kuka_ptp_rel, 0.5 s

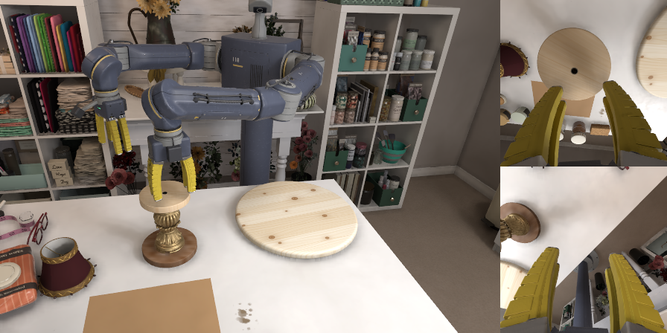R joints 95 20 -87 70 -128 119 -155, 709 -117 241, 0 0 -100, -26 -97 0, 80. L joints 91 14 -78 45 -141 123 45, 786 174 219, 0 0 -100, -84 54 0, 66. Camera 1356 701 710, -77 -42 -48, -49 87 4

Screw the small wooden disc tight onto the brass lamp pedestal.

R: GRIP(80.1)
L: PTP_REL {A1 -0.27, A2 -0.66, A3 0.37, A4 1.33, A5 -0.43, A6 0.42, A7 50.91}
L: GRIP(65.5)
